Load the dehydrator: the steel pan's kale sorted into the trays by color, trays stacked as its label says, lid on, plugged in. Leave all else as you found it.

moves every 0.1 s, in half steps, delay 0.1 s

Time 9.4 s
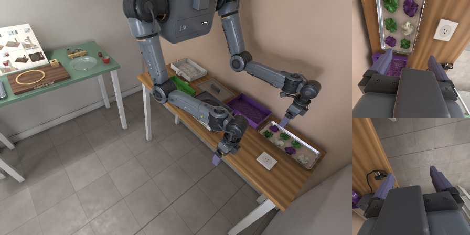C547 R564683362500600500422500437094e494635419 L659675415500600500422500437094e598626481

hold
B500500497
B501501490
B502502481
B503502471
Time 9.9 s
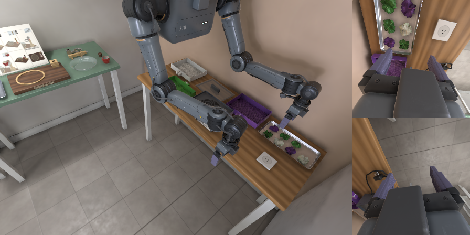C547 R561683360500600500421500439094e493635419 L658675410500600500421500439094e598627478

B504503462
B505503454
B506504446
B507504439
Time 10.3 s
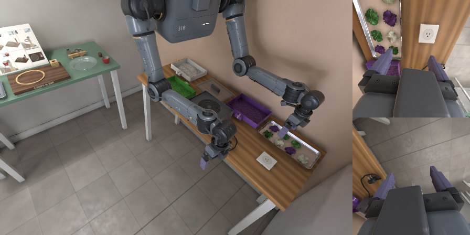C547 R546683354500600500413500451094e486635422 L649675390500600500413500451094e599626466

B508505433
B508505429
B508505425
B509506422
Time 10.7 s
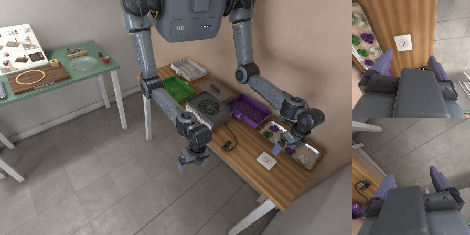C547 R520683348500600500404500471094e477635427 L629675361500600500404500471094e597626445

B509506421
B509506421
B509505422
B509505424
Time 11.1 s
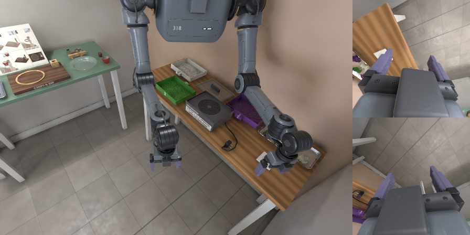C547 R491683348500600500400500495094e468635435 L600675334500600500400500495094e589626424

B508505428
B507505432
B507504437
B506504444
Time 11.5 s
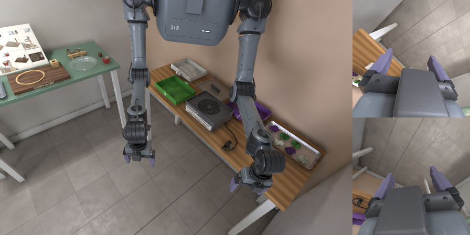C547 R466683354500600500401500516094e462635444 L569675318500600500401500516094e578626408

B505504452
B505503460
B504502469
B502502478
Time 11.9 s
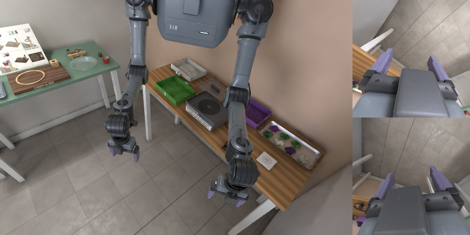C547 R453683359500600500404500528094e460635449 L552675311500600500404500527094e572626400

B501501488
hold
hold
hold
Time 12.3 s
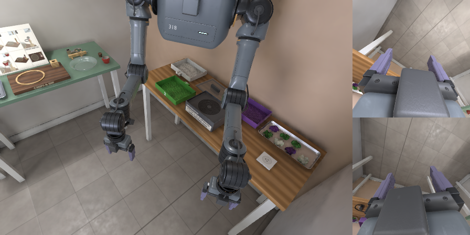C547 R450683361500600500405500531094e460635451 L547675310500600500405500530094e569626398

hold
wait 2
L502502499
L511508501499506496500
L522518501496512493500
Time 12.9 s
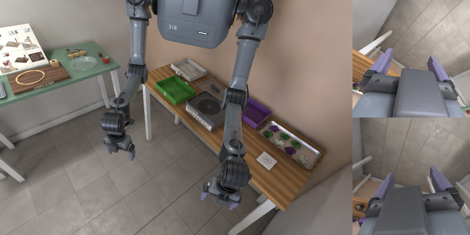C547 R450683361500600500405500531094e460635451 L547675310500600500405500531094e569627398

L535530503494518489500
L548540505494526483500
L558548508493536479500
L567556511494544477500
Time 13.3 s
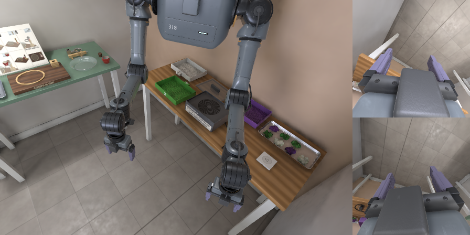C547 R450683361500600500405500531094e460635451 L554681311509600496410510543094e574629400

L575564517496550474500
L578558514493556473500e570512533
L577538495489558472500e573506528
L568512471480556473500e580494518
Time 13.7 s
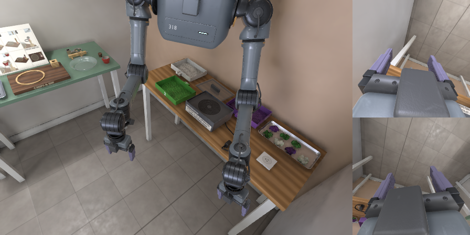C547 R450683361500600500405500531094e460635451 L570694313524596485436527572094e589632406

L561490454472558473500e584486512
L551482456472562473500e588478511
L539482466476568472500e590470510
L528484478479572469500e590464512
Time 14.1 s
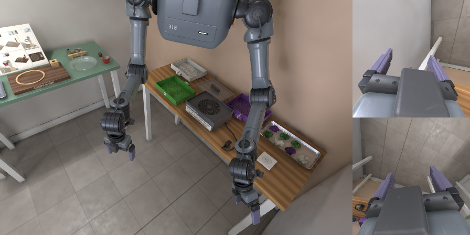C547 R450683361500600500405500531094e460635451 L584694306530584456481551584094e607629409

L520490496483576468500e590456512
L511498515487578468500e589448514
L508508535491580467500e587442515
L504516558494582468500e585434514
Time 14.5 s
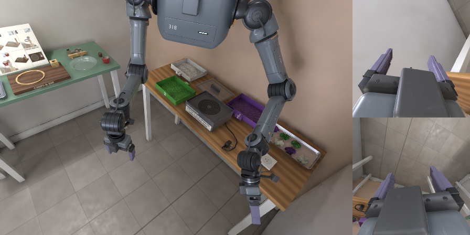C547 R450683361500600500405500531094e460635451 L588692304516571431542558570094e627619412

L507522578499582471500e578428514
L512528597504580473500e571422512
L518530616505578477500e565418510
L534530634510572480500e558412510
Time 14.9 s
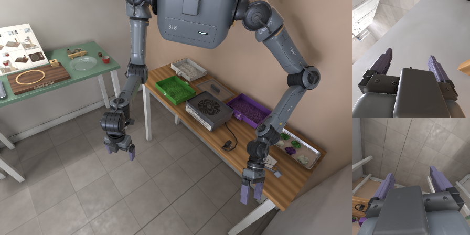C547 R450683361500600500405500531094e460635451 L590696321487570429586544528094e644604415

L566534647516560480500e550412511
L601538652525546479500e542414511
L625532652528534478500e534414508
L640520647530526475500
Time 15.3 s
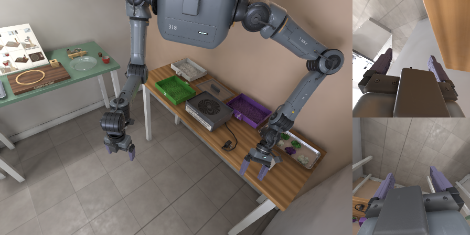C547 R450683361500600500405500531094e460635451 L604704353470581449595528489094e656584417

L646510641532522475500
L644496633532516475500
L637484621529512473500
L623476604526510477500
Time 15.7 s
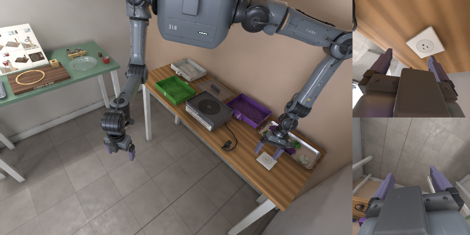C547 R450683361500600500405500531094e460635451 L639705388482596477596512476094e660563417

L608470590525508481500
L591466577522508484500
L575468561516506486500
L556474547513504489500
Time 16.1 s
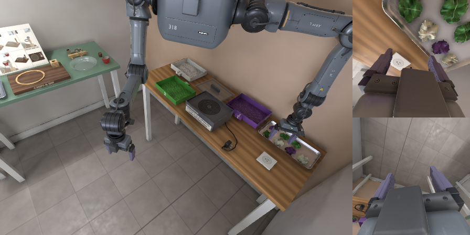C547 R450683361500600500405500531094e460635451 L662698407495600494596503471094e660552415

L537482530510502492500
L520488516
L506496506501500497500
L501500502
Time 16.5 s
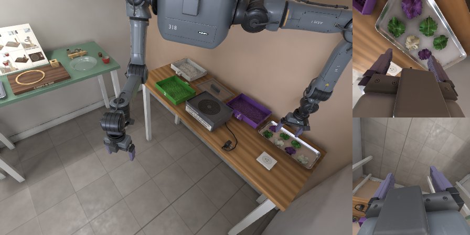C547 R450683361500600500405500531094e460635451 L669695413500600500595500470094e659550414

hold
hold
L502512499500500500473
L502526499
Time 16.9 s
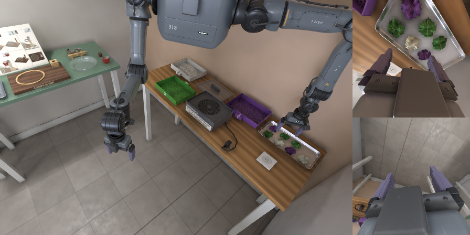C547 R450683361500600500405500531094e460635451 L669695413500600500595500470094e659550414

L498540501
L498546501
L499538498
L499524498
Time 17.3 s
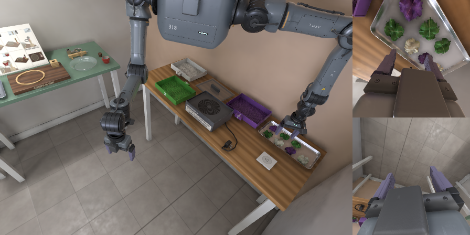C547 R450683361500600500405500531094e460635451 L669704413500600500595500470067e660559417

L500512500
hold
hold
hold
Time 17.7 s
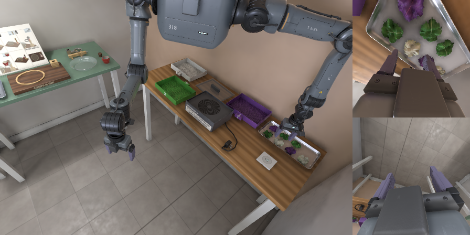C547 R450683361500600500405500531094e460635451 L669706412500600500595500470067e661561417

L501514497
L503530497
L501546497
L501554497
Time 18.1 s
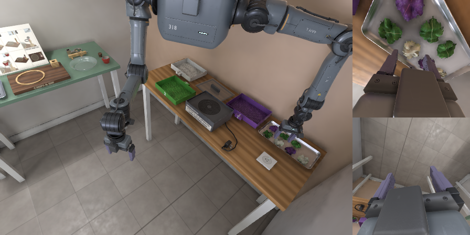C547 R450683361500600500405500531094e460635451 L670712412500600500595500470067e660567419

L499546498
L500530500
L502512499
hold
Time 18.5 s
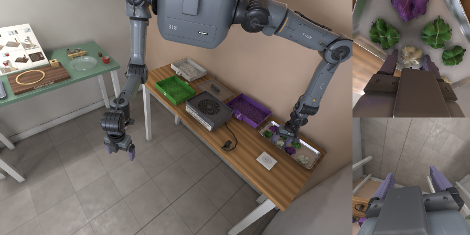C547 R450683361500600500405500531094e460635451 L670719412500600500595500470067e660574421

L500504500
hold
hold
L500502500
L500500500500500500497
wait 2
L500500500500500500496
hold
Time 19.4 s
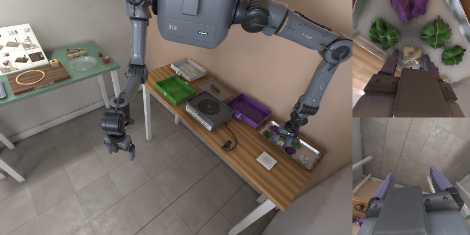C547 R450683361500600500405500531094e460635451 L670719412500600500595500470064e660574421

L500500500500500500497
hold
L500500500500500500497
hold
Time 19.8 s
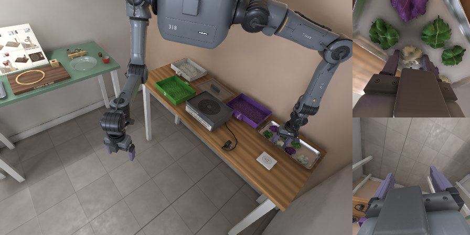C547 R450683361500600500405500531094e460635451 L670719412500600500595500470057e660574421

L500500500500500500497
hold
L500500500500500500497
hold
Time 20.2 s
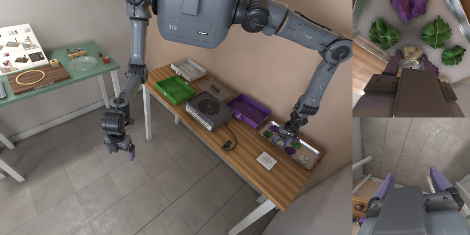C547 R450683361500600500405500531094e460635451 L670719412500600500595500470054e660574421

hold
hold
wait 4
L500480500
L499456503
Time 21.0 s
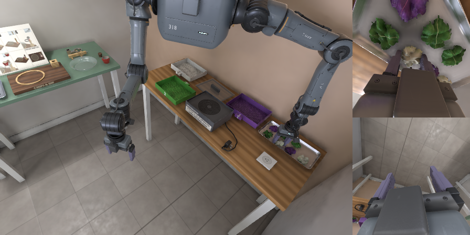C547 R450683361500600500405500531094e460635451 L670717412500600500595500470051e660572420

L498430507
L489416518
L472426543503496501500
L456450570504492501500
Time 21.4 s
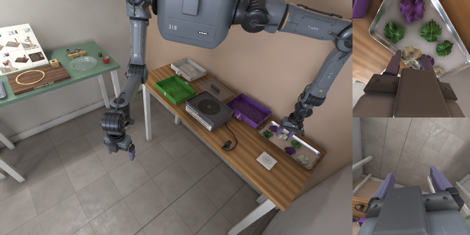C547 R450683361500600500405500531094e460635451 L668703415500600500595500470051e660559417

L440478592504492501500
L434494604504492501500
L431500608506490500500
L432500607506490500500
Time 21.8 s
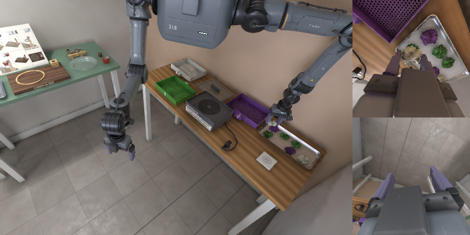C547 R450683361500600500405500531094e460635451 L653698438500600504597501478051e660555416

L432500607506490500500
L431502608506490500500
L431502608504490501500
L432500607504490501500
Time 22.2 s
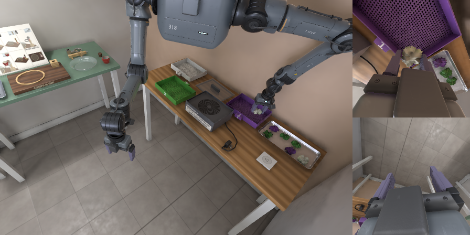C547 R450683361500600500405500531094e460635451 L638698462500600508599501485051e662564422

L432500607506492500500
L432500607506492500500
L431500608504490501500
L431500608504490501500
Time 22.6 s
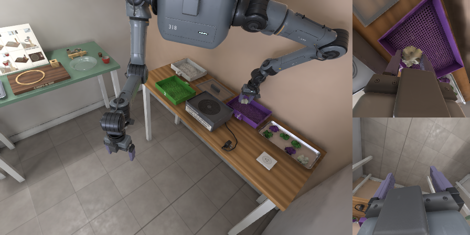C547 R450683361500600500405500531094e460635451 L623698486499599513600502492051e662578434

L432500605506490500500
L432500605506490500500
L432500607504492501500
L433498609504492499500
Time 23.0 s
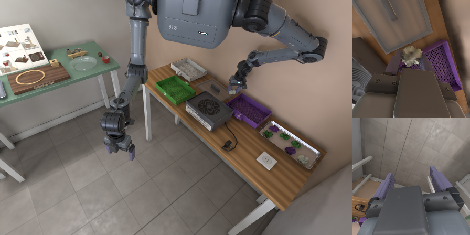C547 R450683361500600500405500531094e460635451 L610698506498599516600502499051e659588446

L432498607506490498500e457554586
L432500605506490500500
L429502604504490501500
L432498607506490500500
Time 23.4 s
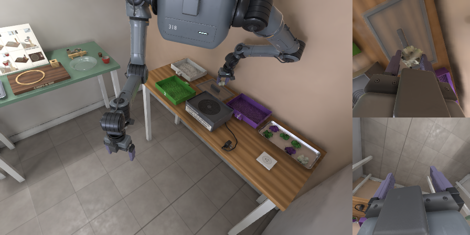C547 R450683361500600500405500531094e460635451 L595698530497598520600502506051e650600466

L432498607506490500500
L432500605504492501500
L430500606506492500500
L432498605506490498500
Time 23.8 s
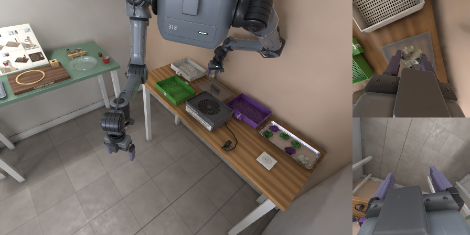C547 R450683361500600500405500531094e460635451 L579698554495597523599502514051e636605485

L434498604506490498500
L432500605506490500500
L439516594504492501500
L447534581504494501500
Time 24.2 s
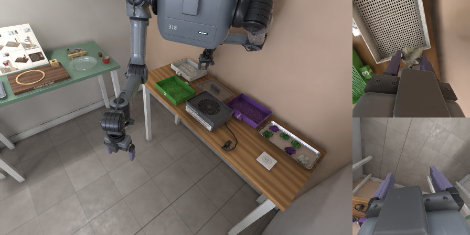C547 R450683361500600500405500531094e460635451 L564698577493596527598501521051e618606503

L465556554504496501500
L482568529
L497560509502498499500
L501540502502498499515
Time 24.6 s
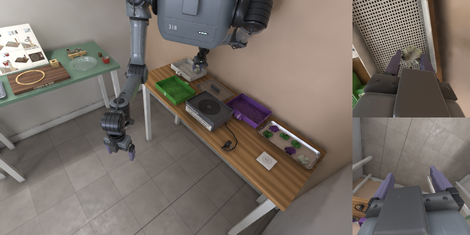C547 R450683361500600500405500531094e460635451 L557711588492596528597501524051e595607511

L504522499
hold
L500502500
hold
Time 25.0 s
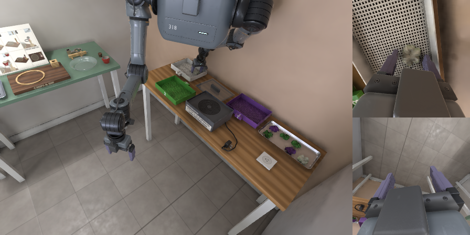C547 R450683361500600500405500531094e460635451 L557714587492595529597500525066e593608510

L500500500
hold
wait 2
L500480500
L503456497
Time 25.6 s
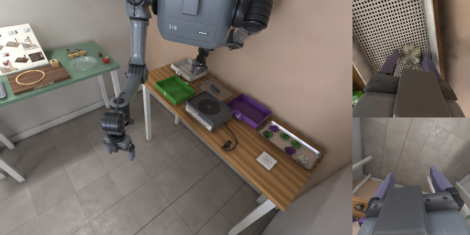C547 R450683361500600500405500531094e460635451 L557714587492596529597500525066e594608510

L515434482500502500500
L527428461498504501500
L545446432496504499500
L560472408496506499500
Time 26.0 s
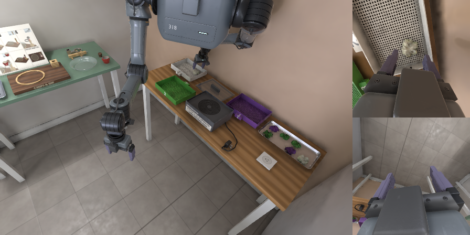C547 R450683361500600500405500531094e460635451 L560701583493596529597500523066e608606508

L569494392494508500500
L573500389494508500500
L573502389494508502500
L574504389494508502500
